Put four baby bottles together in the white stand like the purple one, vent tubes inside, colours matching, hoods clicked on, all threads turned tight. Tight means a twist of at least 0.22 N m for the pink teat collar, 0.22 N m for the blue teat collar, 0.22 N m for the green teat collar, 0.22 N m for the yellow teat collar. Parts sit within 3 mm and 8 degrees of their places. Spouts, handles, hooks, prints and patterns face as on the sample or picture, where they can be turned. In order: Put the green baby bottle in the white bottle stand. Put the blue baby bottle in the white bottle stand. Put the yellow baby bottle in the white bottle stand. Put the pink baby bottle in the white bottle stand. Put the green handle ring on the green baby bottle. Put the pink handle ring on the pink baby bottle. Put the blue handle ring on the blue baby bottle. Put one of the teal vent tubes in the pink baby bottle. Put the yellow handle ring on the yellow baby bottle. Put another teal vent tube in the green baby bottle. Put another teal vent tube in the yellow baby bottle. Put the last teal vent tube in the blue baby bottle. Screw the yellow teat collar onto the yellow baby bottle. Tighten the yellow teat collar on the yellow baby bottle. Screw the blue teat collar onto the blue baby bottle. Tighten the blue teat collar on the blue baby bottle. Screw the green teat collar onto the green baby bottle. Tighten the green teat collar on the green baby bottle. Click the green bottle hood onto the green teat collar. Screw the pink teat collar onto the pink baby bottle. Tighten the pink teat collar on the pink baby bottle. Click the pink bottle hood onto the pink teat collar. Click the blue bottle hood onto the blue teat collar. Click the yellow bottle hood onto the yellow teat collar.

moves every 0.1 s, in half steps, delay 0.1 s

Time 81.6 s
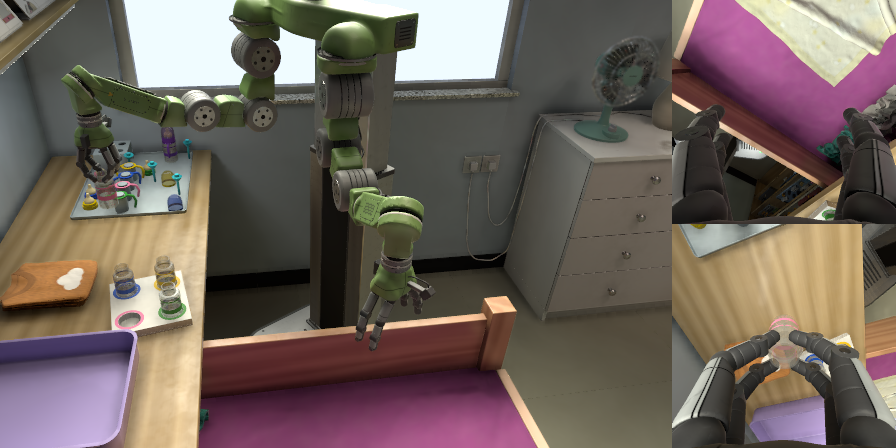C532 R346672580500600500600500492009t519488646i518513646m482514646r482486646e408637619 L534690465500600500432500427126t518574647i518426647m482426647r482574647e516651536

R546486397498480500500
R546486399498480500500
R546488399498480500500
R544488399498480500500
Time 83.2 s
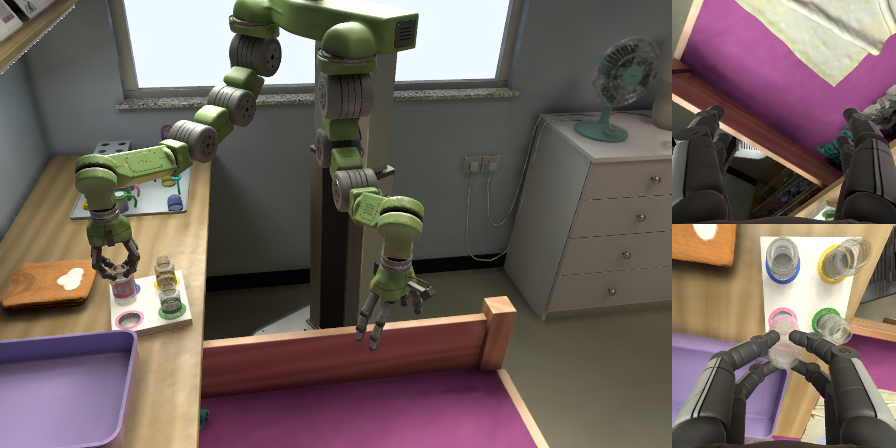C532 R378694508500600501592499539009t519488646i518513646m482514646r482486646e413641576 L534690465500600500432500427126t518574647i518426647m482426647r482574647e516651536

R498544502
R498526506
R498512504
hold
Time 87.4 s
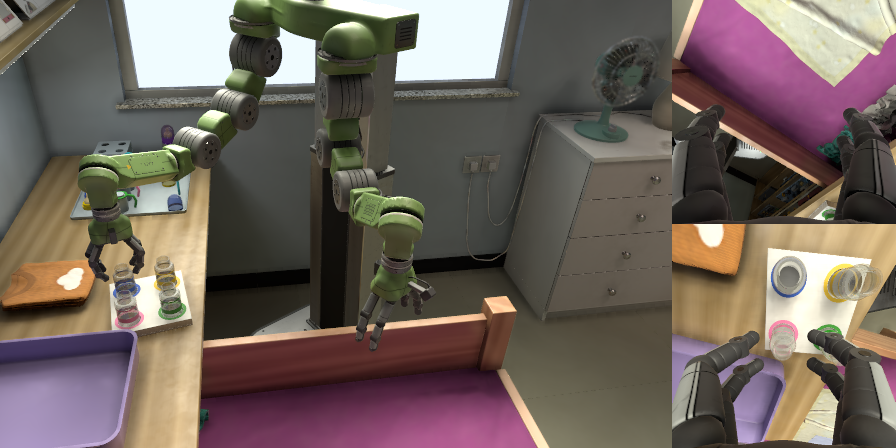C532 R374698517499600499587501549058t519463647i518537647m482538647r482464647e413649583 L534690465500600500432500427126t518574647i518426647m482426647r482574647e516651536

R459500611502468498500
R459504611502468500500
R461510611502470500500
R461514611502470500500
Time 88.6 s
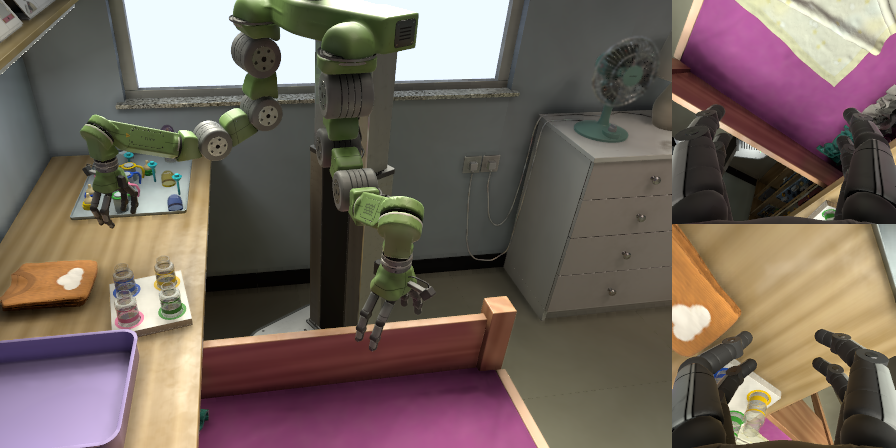C532 R348704585500600499537501593069t518458647i518542647m482542647r482458647e414661622 L534690465500600500432500427126t518574647i518426647m482426647r482574647e516651536

R462514607502470500500
R462514607502470500500
R464516610502470500500
R464516608500470500500
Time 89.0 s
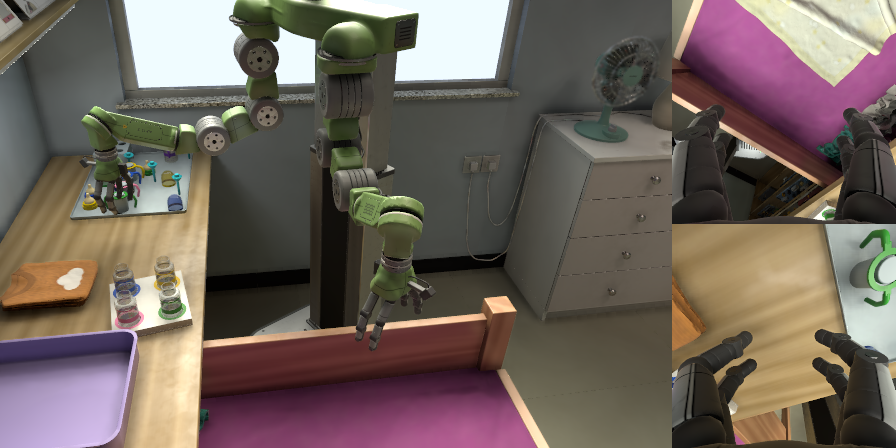C532 R340707608500600500516500599069t518458647i518542647m482542647r482458647e412661630 L534690465500600500432500427126t518574647i518426647m482426647r482574647e516651536

R462514605500470502500
R464514604502472502500
R467516596502474500500
R472518578502478500500
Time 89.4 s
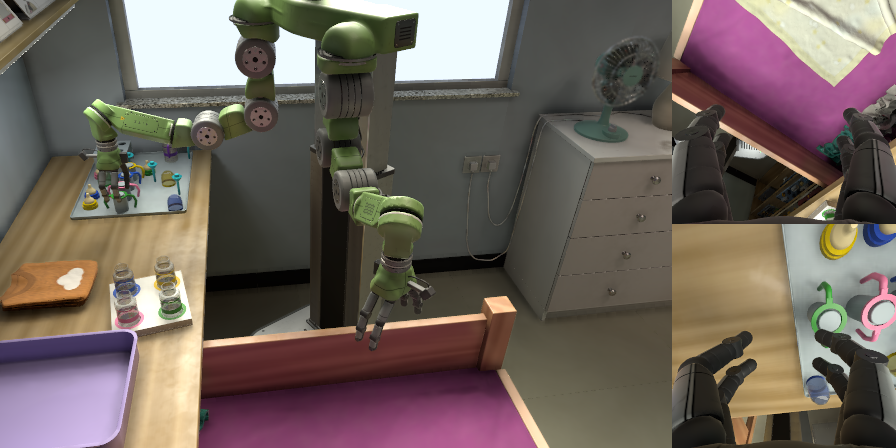C532 R332710628500600499496501600069t518458647i518542647m482542647r482458647e407660637 L534690465500600500432500427126t518574647i518426647m482426647r482574647e516651536

R479522559500484502500
R489520535500490502500
R494516520502494502500
R499508508
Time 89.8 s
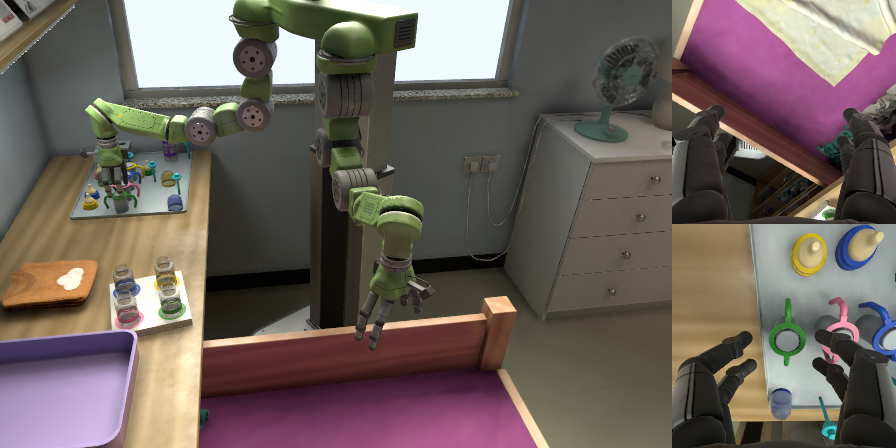C532 R327716644500600499481501598069t518458647i518542647m482542647r482458647e403659642 L534690465500600500432500427126t518574647i518426647m482426647r482574647e516651536

hold
hold
hold
hold
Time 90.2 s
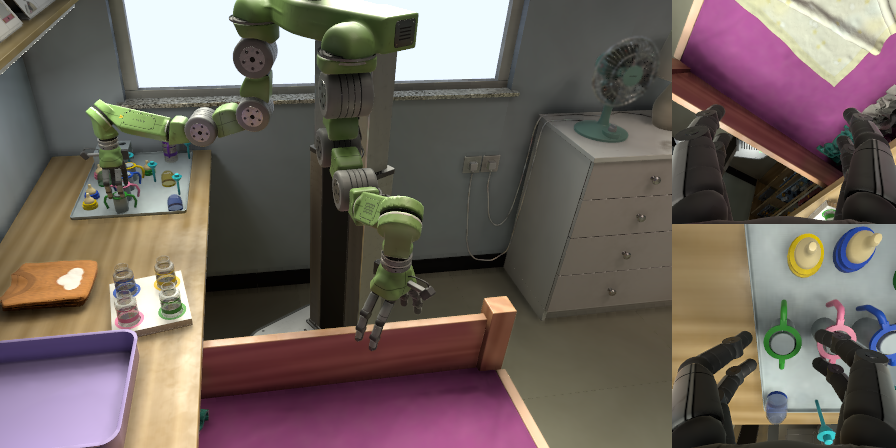C532 R326717645500600500480500598069t518458647i518542647m482542647r482458647e403659642 L534690465500600500432500427126t518574647i518426647m482426647r482574647e516651536

R502500498
hold
hold
hold
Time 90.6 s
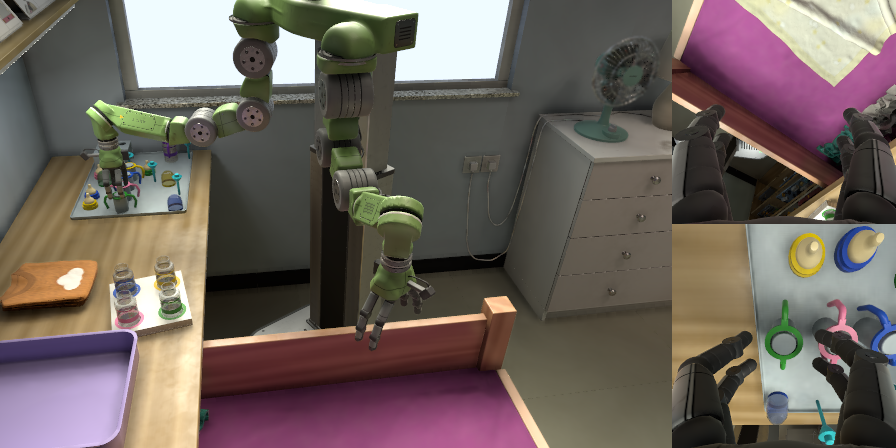C532 R326717644500600500480500598069t518458647i518542647m482542647r482458647e404660642 L534690465500600500432500427126t518574647i518426647m482426647r482574647e516651536

R502514500t500506500i500494500m500494500r500505500
R502528500t500511500i500489500m500489500r500511500
R502526500t500512500i500488500m500488500r500512500
R500514500t500512500i500488500m500488500r500512500
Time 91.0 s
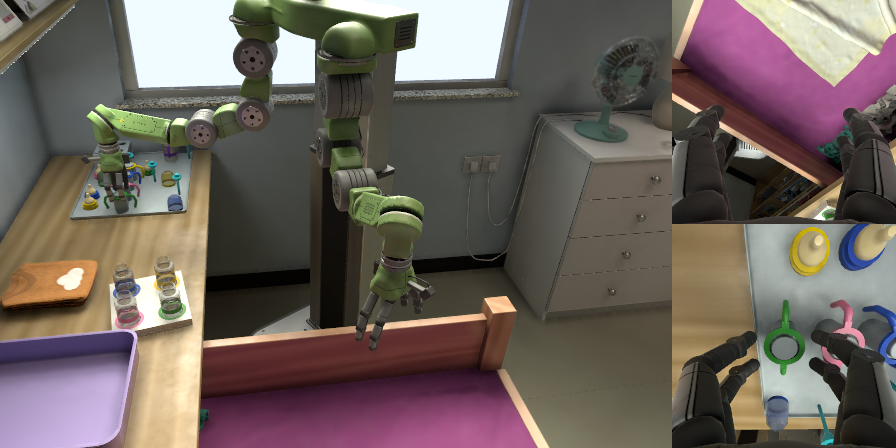C532 R326721644500600500480500598055t518465647i518536647m482536647r482464647e404661642 L534690465500600500432500427126t518574647i518426647m482426647r482574647e516651536

Rt500511500i500488500m500488500r500512500
Rt500504499i500494499m500494499r500506499
Rt500501500i500498500m500499500r500502500
Rt500503499i500497499m500497499r500503499
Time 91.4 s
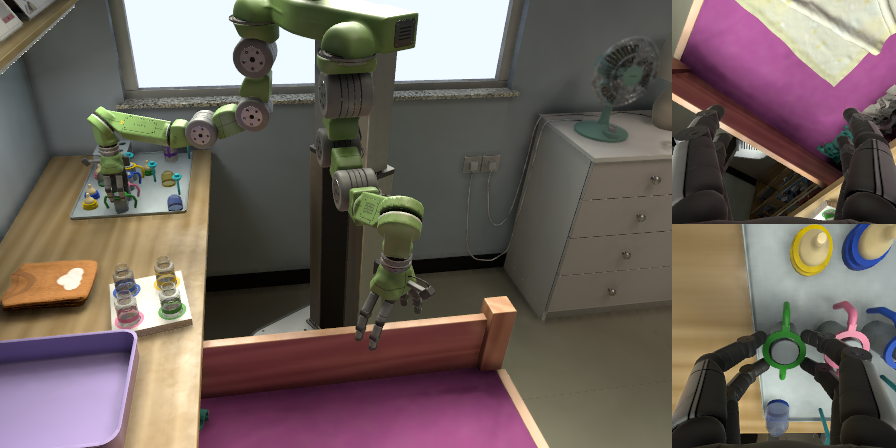C532 R326722644500600500480500598037t519473647i518526647m482527647r482474647e404661642 L534690465500600500432500427126t518574647i518426647m482426647r482574647e516651536

Rt500508498i500492498m500492498r500508498
Rt500511497i500486496m500486496r500514496
Rt500511497i500485496m500485496r500514496
hold
R502494502
R502486502
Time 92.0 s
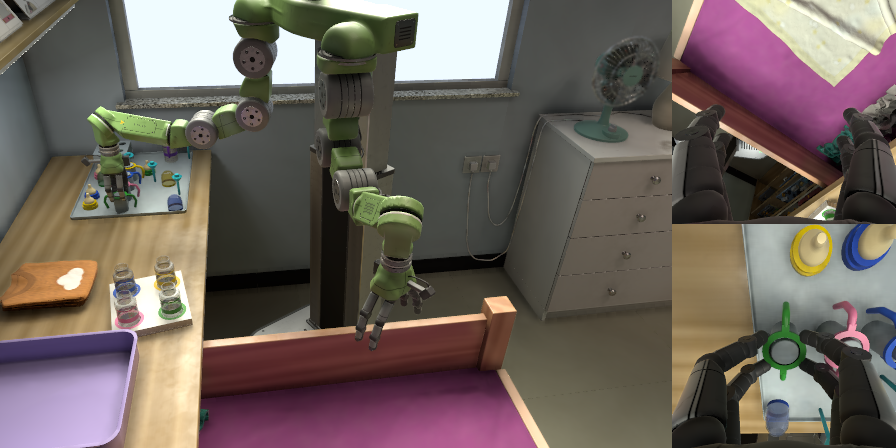C532 R326722644500600500480500598033t519476646i518525646m482525646r482477646e404661642 L534690465500600500432500427126t518574647i518426647m482426647r482574647e516651536

R502476500
R502470500
R502470500
R502476502
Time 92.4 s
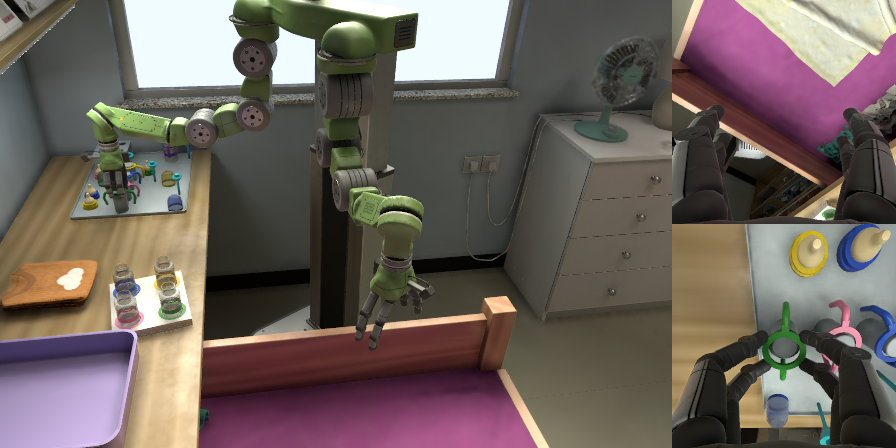C532 R326718644499600500480500598033t519476646i518525646m482525646r482477646e404660642 L534690465500600500432500427126t518574647i518426647m482426647r482574647e516651536

R502486502
hold
hold
R500488500
